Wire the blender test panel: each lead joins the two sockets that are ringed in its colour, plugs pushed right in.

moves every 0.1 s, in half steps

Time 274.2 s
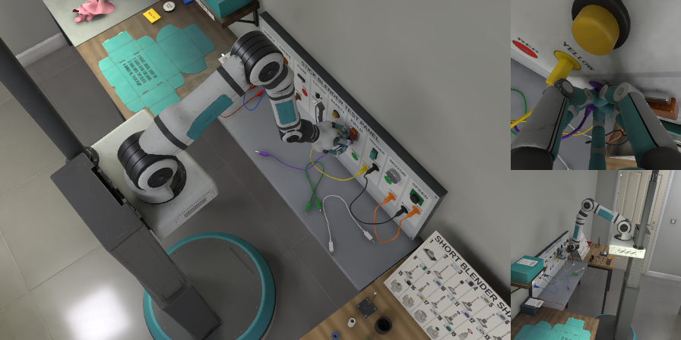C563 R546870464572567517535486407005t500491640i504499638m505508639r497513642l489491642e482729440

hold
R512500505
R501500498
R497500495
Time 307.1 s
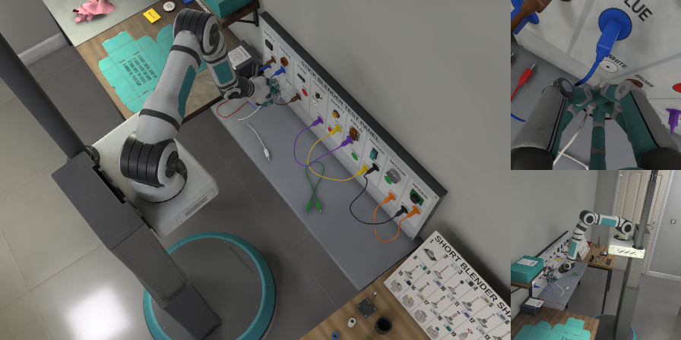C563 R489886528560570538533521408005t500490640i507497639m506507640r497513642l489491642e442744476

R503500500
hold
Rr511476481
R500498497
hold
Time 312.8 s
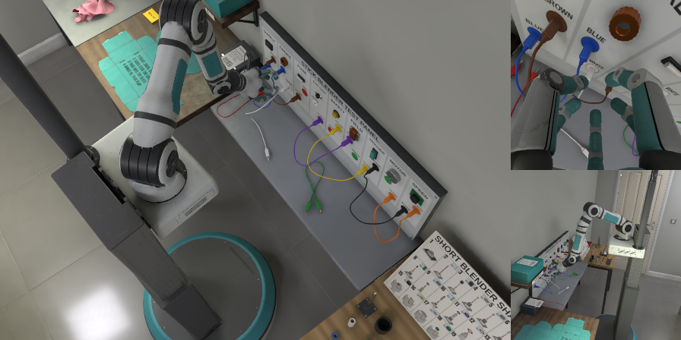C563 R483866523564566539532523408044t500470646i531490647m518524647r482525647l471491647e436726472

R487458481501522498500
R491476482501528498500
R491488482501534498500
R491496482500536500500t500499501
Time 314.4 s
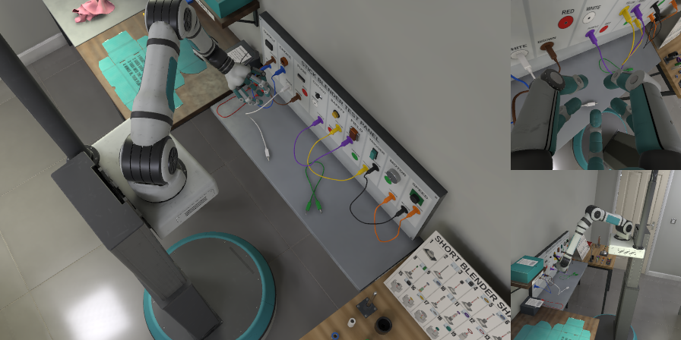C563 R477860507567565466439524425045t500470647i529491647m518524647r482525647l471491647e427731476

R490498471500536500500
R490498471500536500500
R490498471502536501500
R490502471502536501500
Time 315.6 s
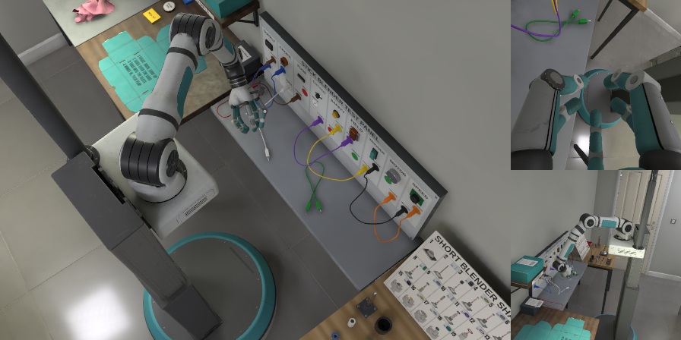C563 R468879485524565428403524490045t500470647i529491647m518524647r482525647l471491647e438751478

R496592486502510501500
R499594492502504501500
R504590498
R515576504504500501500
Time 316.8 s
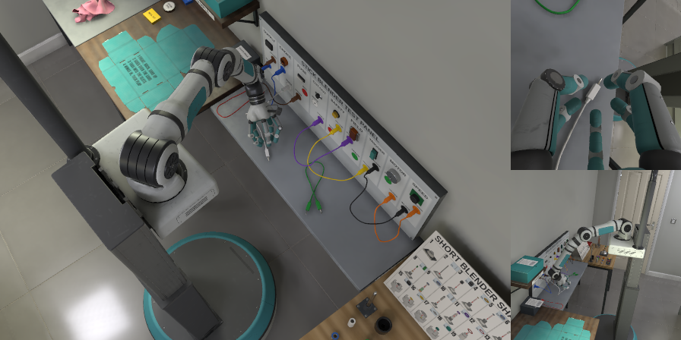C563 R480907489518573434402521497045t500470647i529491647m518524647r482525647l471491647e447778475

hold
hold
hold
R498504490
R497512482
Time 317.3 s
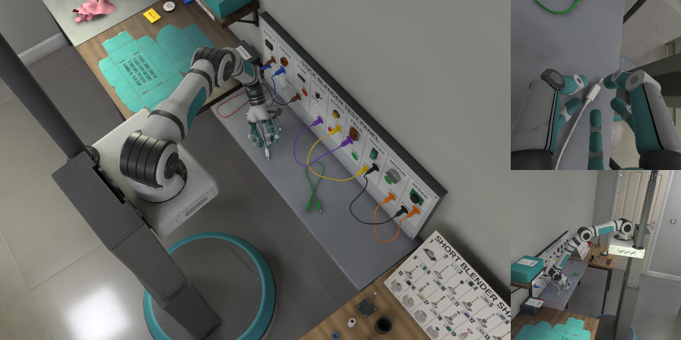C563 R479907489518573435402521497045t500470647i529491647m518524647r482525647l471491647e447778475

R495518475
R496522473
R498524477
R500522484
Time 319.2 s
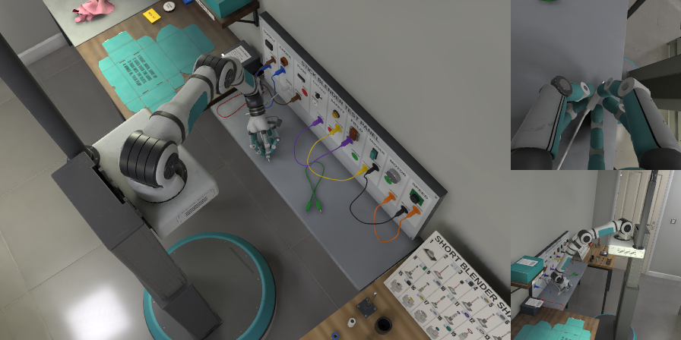C563 R479916483518573434402521497014t500486643i512496642m508511642r493515644l486492644e447784473

Rt500518488i476508481m485480482r514475479l526513479
Rt500514491i481506485m488483485
Rr510478482
Ri483506486r510477482
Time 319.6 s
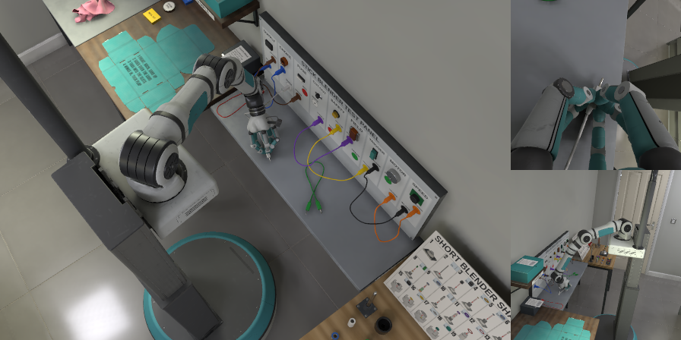C563 R479916483518573434402521497007t500490641i506498639m506508640r496513642l489491642e447784473

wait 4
Rl522514481
hold
hold
R498490496r509477482
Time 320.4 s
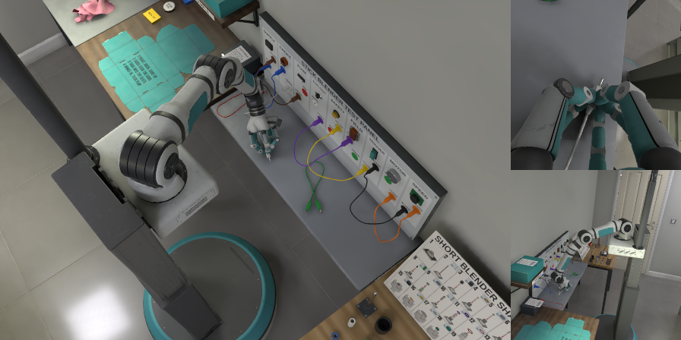C563 R479916483518573434402521497007t500490641i506498639m506508640r496513642l489491642e447784473

R494480492
R488464490500498500500
R483448489498496499500
R482430487497490497500l522515481
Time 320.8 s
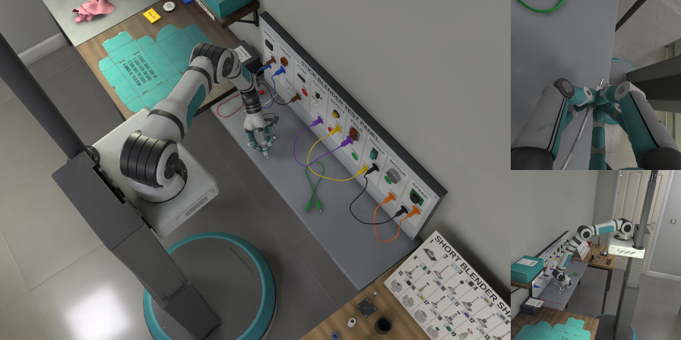C563 R476908481520573434403522494007t500490641i506498639m506508640r496513642l489491642e446775475

R483418489496482499500
R489410491494474498500
R494406495493470496500
R497404497493466496500
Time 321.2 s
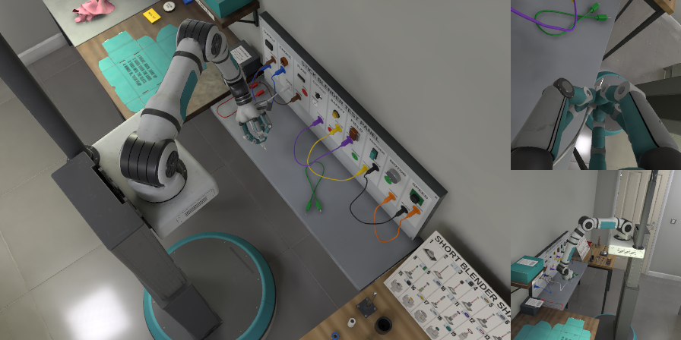C563 R474888480535570437406523474006t500490641i506498639m506508640r496513642l489491642e441755478

R500404500493466496500
R509406505493470496500r508476482
R519408511494476498500
R530416517494482498500
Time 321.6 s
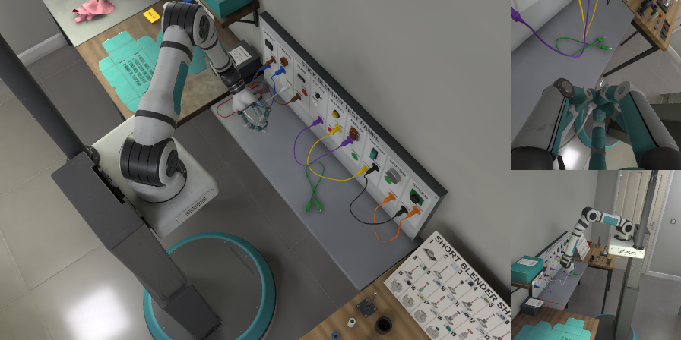C563 R477871482548567443414523455006t500490641i506498639m506508640r496513642l489491642e436736476

R536428522496486499500
R537446521496484499500
R533462517494480500500
R525480511493474502500
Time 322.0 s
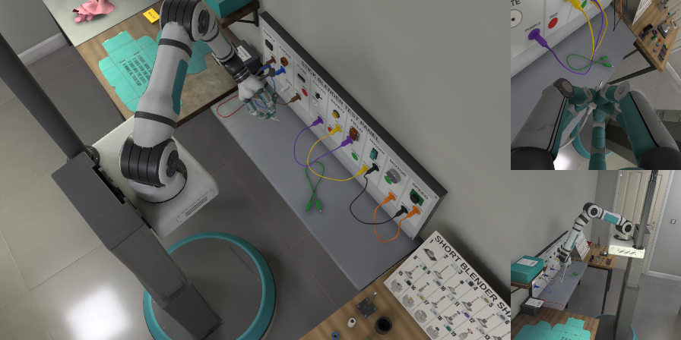C563 R485858487556565448421521442006t500490641i506498639m506508640r496513642l489491642e437728473

R520492504490468502500
R517498501490464502500
R517502501490464502500
R516502500490464502500
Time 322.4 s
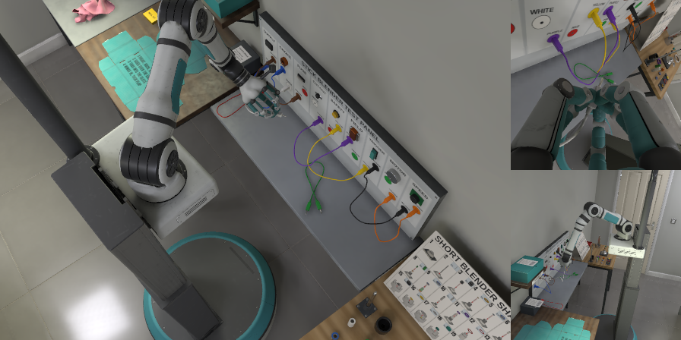C563 R490858489567562459439514422006t500490641i506498639m506508640r496513642l489491642e436727472

R516502500490464502500
R517500499490464502500
R517500499490464502500
R517500499492464504500r507476482
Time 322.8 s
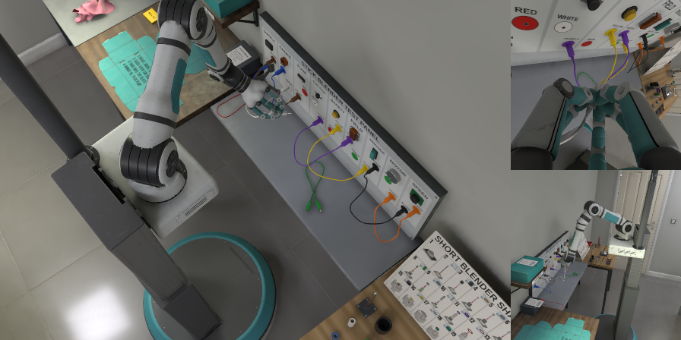C563 R493859490575561474462507408006t500490641i506498639m506508640r496513642l489491642e437725471

R518500500492464504500
R518500500490466502500
R517502501490466502500l522516480
R516502500490464502500r507475482
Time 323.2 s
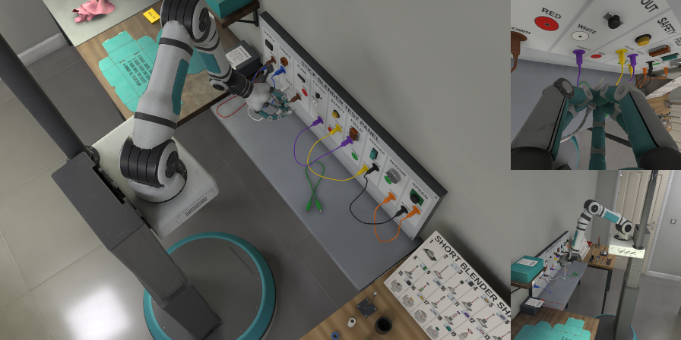C563 R498859491578561489487499401006t500490641i506498639m506508640r496513642l489491642e439723470

R517500499490464502500
R518500500492464504500
R518500500492464504500
R518502500492466504500
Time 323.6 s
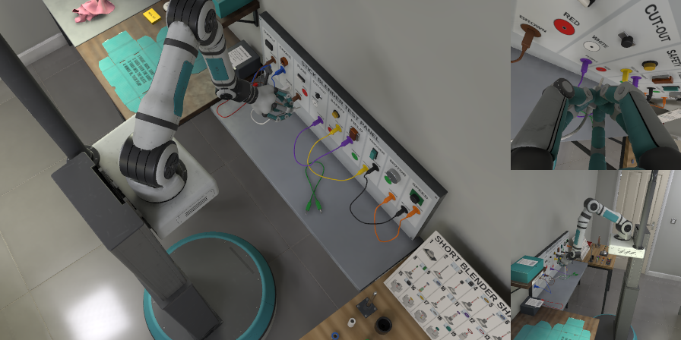C563 R501860492577563506514492401006t500490641i506498639m506508640r496513642l489491642e444721467

R520504501492466501500
R522510505493472502500
R523520507495478503500
R527528512497486500500
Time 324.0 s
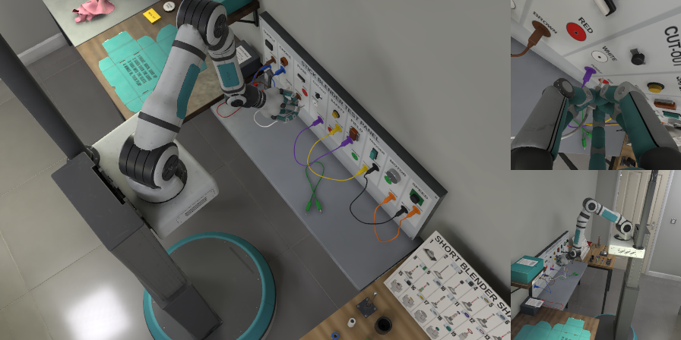C563 R506863494574565517533487406006t500490641i506498639m506508640r496513642l489491642e450722465

R528534513498492499500
R522530514
R518522510
R510512503
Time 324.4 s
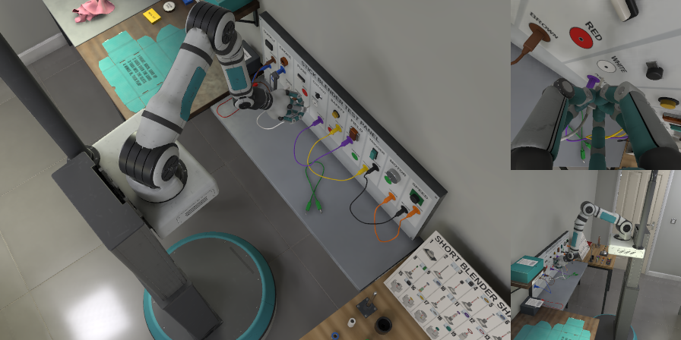C563 R511870497574564518535486407006t500490641i506498639m506508640r496513642l489491642e454729466

R504504498
hold
Rr506475482
hold
hold
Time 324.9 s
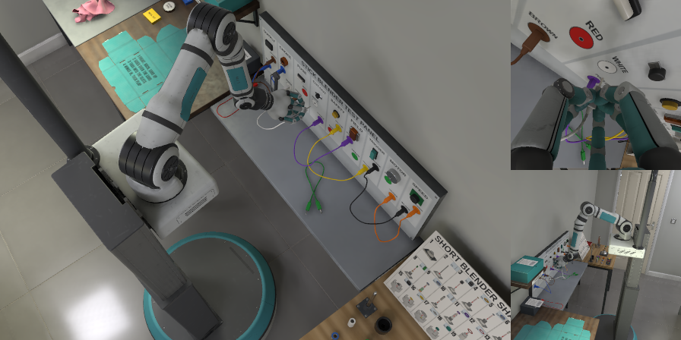C563 R511870497574564519535486407006t500490641i506498639m506508640r496513642l489491642e454730466

hold
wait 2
R506498502502498501500r506474482
R510498506502496501500
R513498506500496500500l522517480
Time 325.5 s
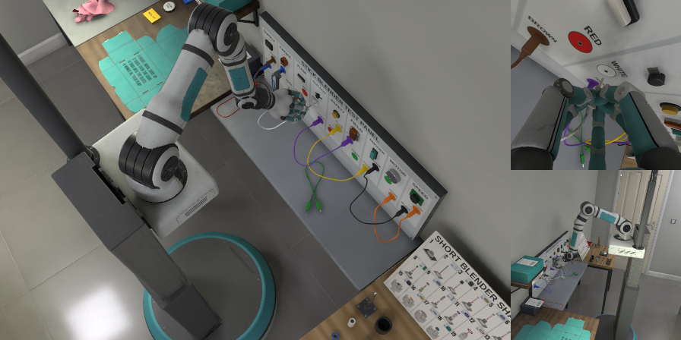C563 R513870499574565520537487408006t500490641i506498639m505508640r496513642l489491642e455730466

R512498505
R509498505
R509498505
R509498502r506474481
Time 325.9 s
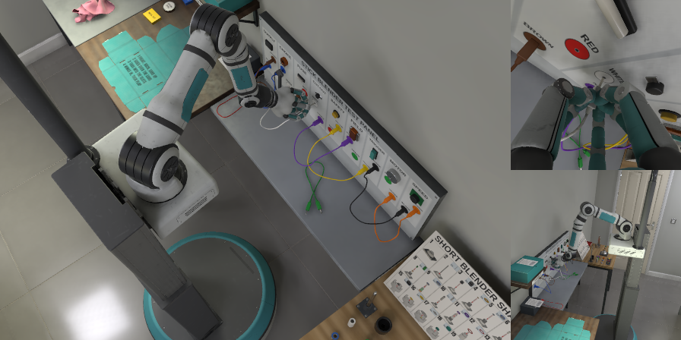C563 R515870500574564520537487408006t500490641i506498639m505508640r496513642l489491642e456731465

R509498502
hold
hold
hold
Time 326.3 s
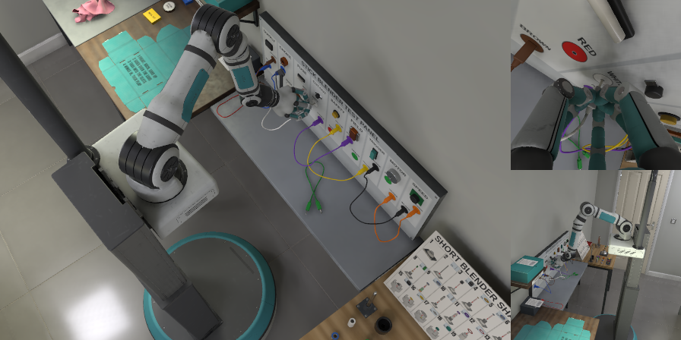C563 R516870501574565520537487408006t500490641i506498639m505508640r496513642l489491642e456731465

R500498497
hold
Rt500515488i480506482m486480481r509471477l525518476
R504498501t500522481i472509470m481473469r515465464l533521463
R507498504t500523480i471509469m481472467r515464462l534522461
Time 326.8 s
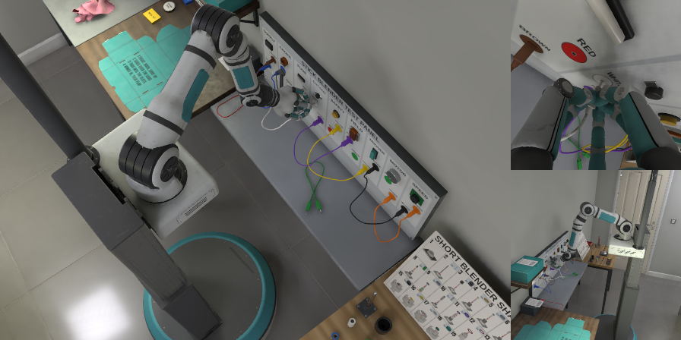C563 R516870501574565520537487408006t500491640i505499638m505509640r496513642l489491642e457731465

R513498506r519467461l535519461
R515498507m481472467
R515500507r519467462l534520462
R514498509
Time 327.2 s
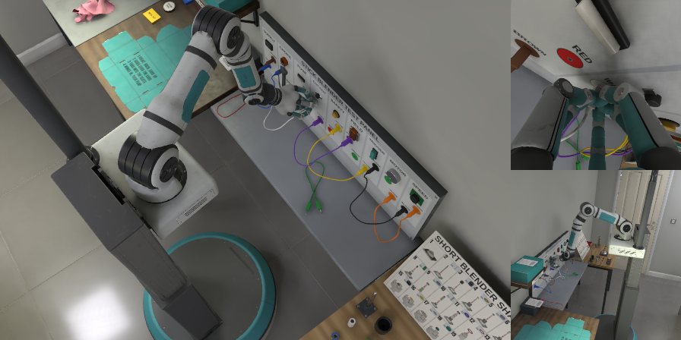C563 R518870502574565520537487408005t500491640i504499638m505509639r496513642l489490642e457732465

R515498510
R516500509
R512498507
Rm481472468
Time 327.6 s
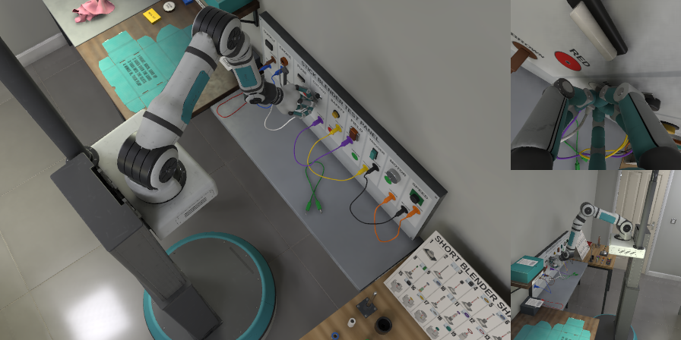C563 R519870503573565520537486408005t500491640i504499638m505509639r496513642l489491642e458732465

R506498502
R498498499
hold
R498498499
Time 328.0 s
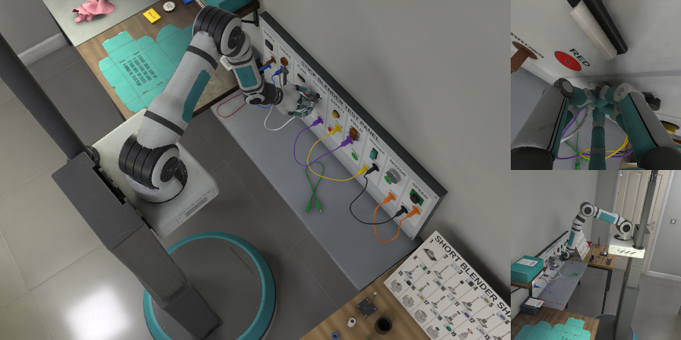C563 R519870503574565520537487408005t500491640i504499638m505509639r496513642l490491642e458732465

R500498497
hold
Rl534519462
Rt500515488i480506481m486479479r515474474l527515474
Rt500497500i502499499m499496497r502492494l506506494
R497498497t500481506i521493508m511513506r489509503l486501503
Rt500480506i523492508m512516507r487512504l482498504
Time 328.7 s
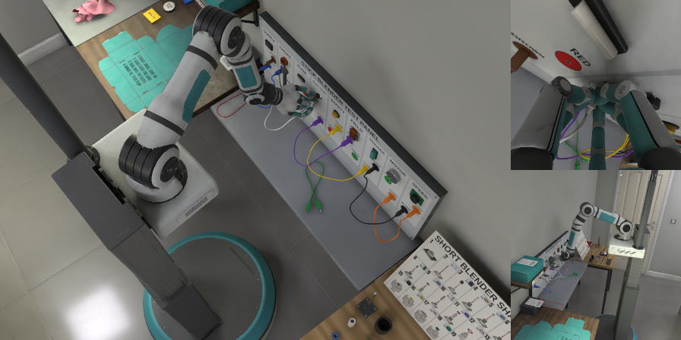C563 R519870503574564520537487408012t500486641i509497639m508510640r495515642l487490642e458732465

Rt500484505r486513505l483498505
Ri517495506r490508503l489500503
Rt500498501i517495505r497502501l496501501
Ri518494506r500499500
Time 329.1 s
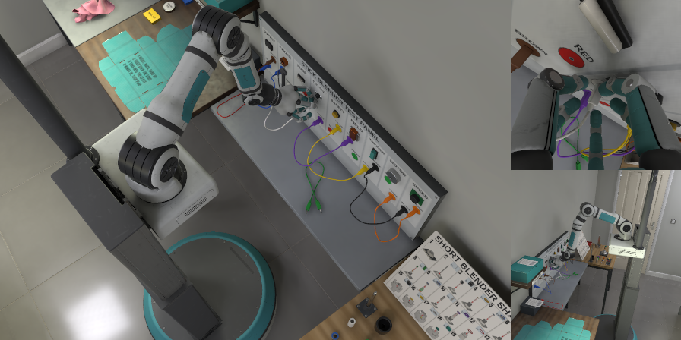C563 R518870502574565520537487408045t500470646i519494643m517524646r481526647l471490647e457732465

R504494501i519494506l501500500
R502492501i520493506r501499500
R496486499i521493505
R485480496i521493504
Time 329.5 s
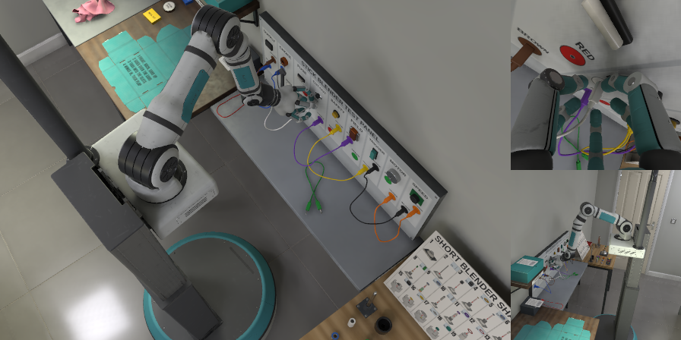C563 R517870502574564521537487408044t500470647i526491646m517524646r482525647l471490647e457731465

R472470490
R459460484502500501500
R453458479506500502500i500501500
R453460479512502505500i489504498
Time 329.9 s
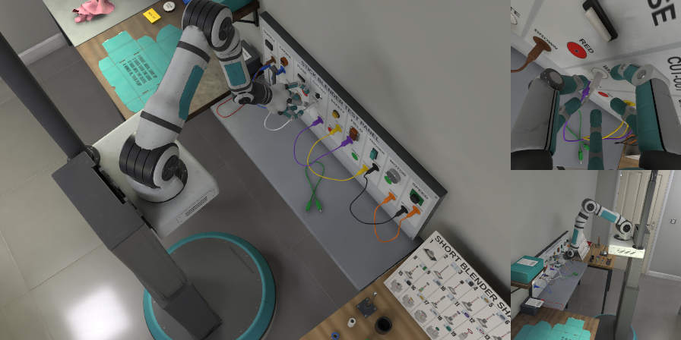C563 R509862499573564522538489408044t500470647i542486649m517524646r482524647l471490647e452723464

R466470479518502510500i487504498
R477480481524500512500i490503498
R484490484527500515500
R486496491528500516500
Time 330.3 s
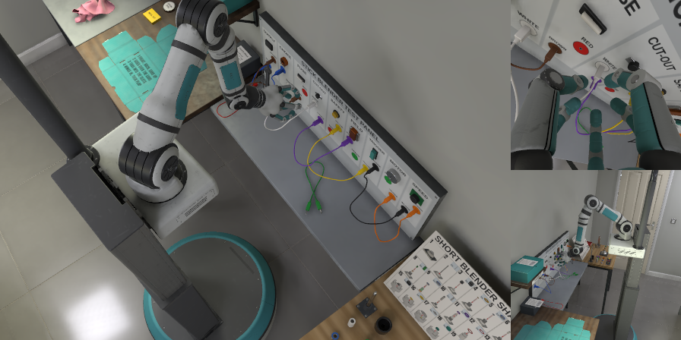C563 R503858496568566532537507407044t500470647i530490647m517524646r482524647l471490647e452716460

R476500503524500512500
R462500518518500510500
R444498539510500506500
R432498553506498502500
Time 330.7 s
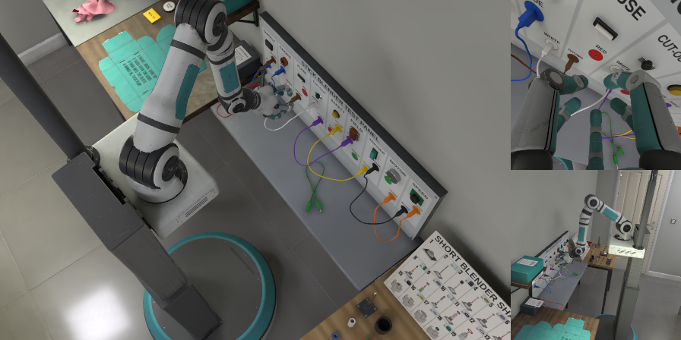C563 R495858501563566541536523409044t500470647i529491647m517524646r482524647l471490647e448716461

R424500562
R423502563
R422502565
R422500565500498500500
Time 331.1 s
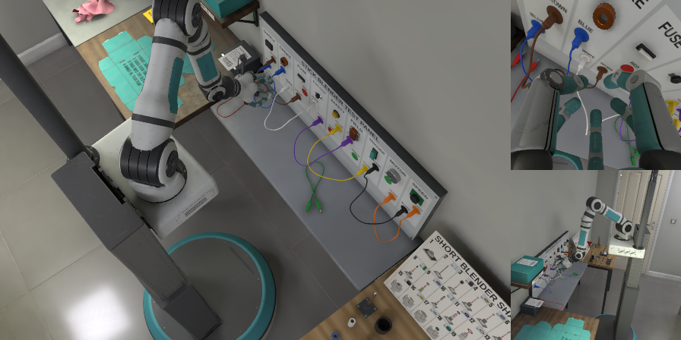C563 R478859515563566542536523410044t500470647i529491647m517524646r482524647l471490647e434718468

R421500566
R420502564
R421506559502498501500
R424512553
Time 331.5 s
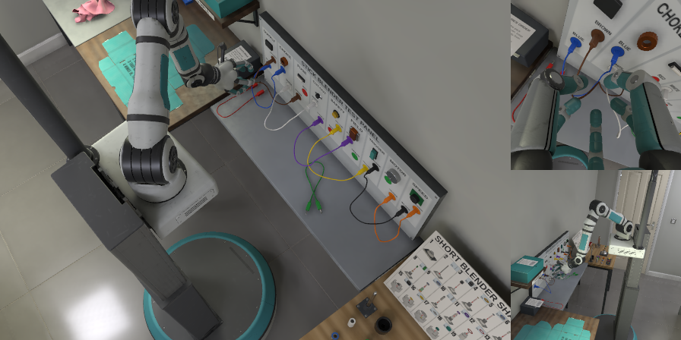C563 R461860530562566543537524410044t500470647i529491647m517524646r482524647l471490647e420721472

R428530539500498500500
R431546526
R438564511
R448578500
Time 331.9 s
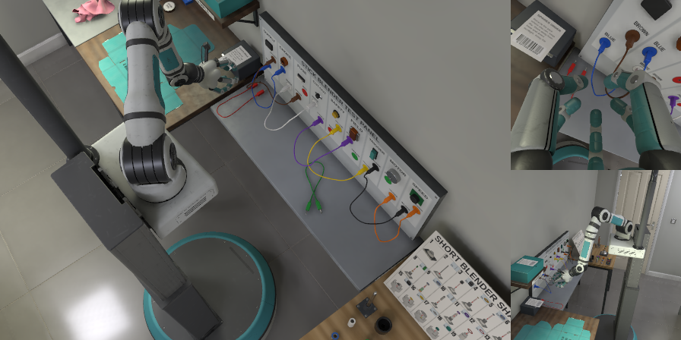C563 R447868536562565543538523410044t500470647i529491647m517524646r482524647l471490647e409732477

R461588496
R474592497
R487596497
R494600498
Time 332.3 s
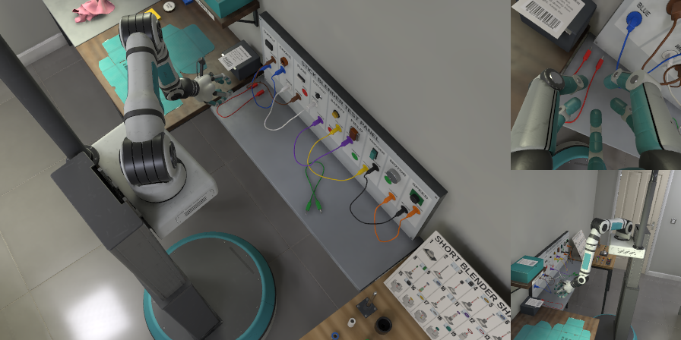C563 R440890536562565543538523410044t500470647i529491647m517524646r482524647l471490647e404751481

R503596500
R510586503
R522566514
R538546524
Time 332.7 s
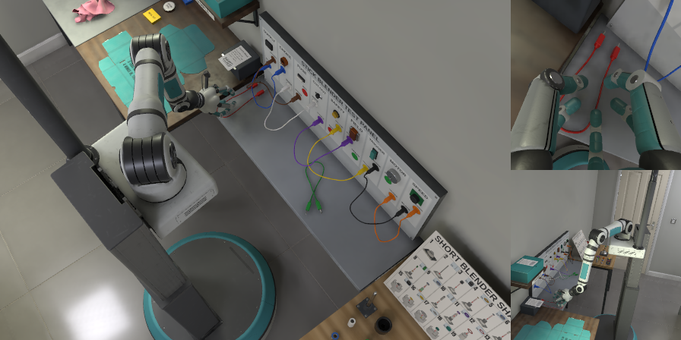C563 R442909538562565543538523410044t500470647i529491647m517524646r482524647l471490647e406770481

R554524535
R565506541500498503500
R566492543499498504500
R563484534498500506500
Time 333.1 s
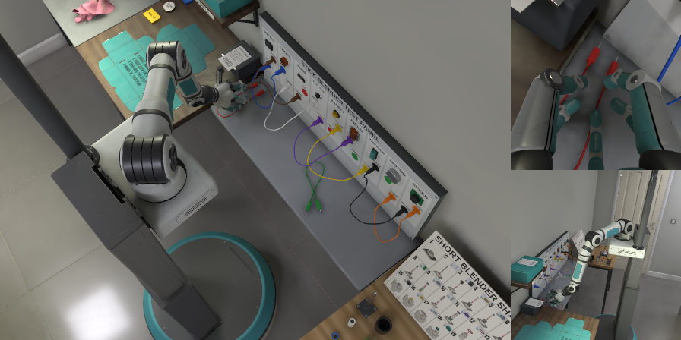C563 R455912547561567543538523410044t500470647i529491647m517524646r482524647l471490647e416776481

R555478525496500507500
R547472519495500509500
R535474511494500508500
R525478505495500506500
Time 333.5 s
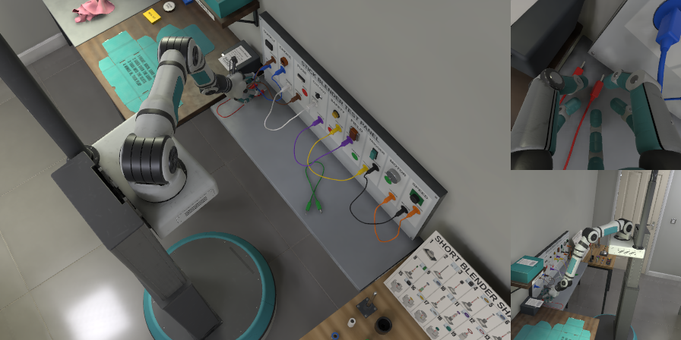C563 R465908552557572540537522410044t500470647i529491647m517524646r482524647l471490647e424771481

R513486500
R504492498500500503500
hold
hold
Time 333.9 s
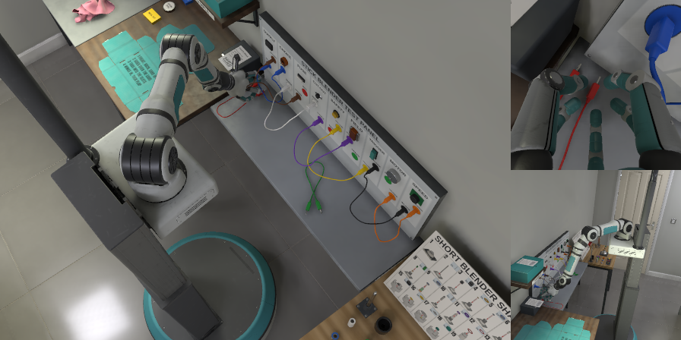C563 R467907552555573540536522409044t500470647i529491647m517524646r482524647l471490647e426769481

hold
hold
R507504501
R516512503498500499500
R523520504
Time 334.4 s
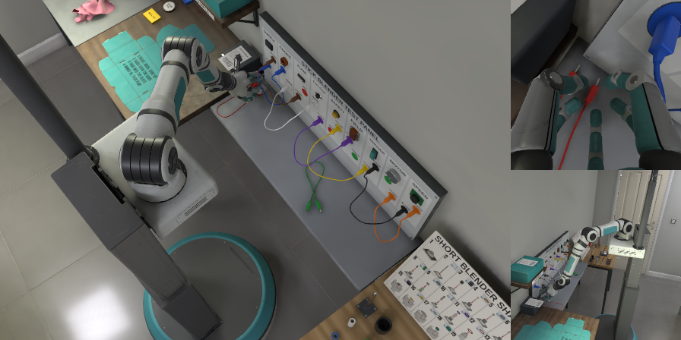C563 R469909553556573539536521409044t500470647i529491647m517524646r482524647l471490647e427772481

R523524504
R520526501i499500500
R513522500
R506516500
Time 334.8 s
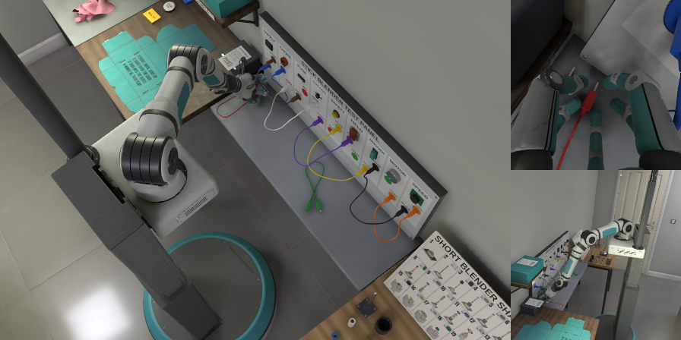C563 R472914554556573539536521409044t500470647i528491647m517524646r482524647l471490647e429779479

R501512498i501500500
R501504498i501500500
hold
Rl498501500
hold
Rt500502500i498501500m500499500r499499500l500501500
R500504497t500505500i495502500m497496500r502496500l504502501
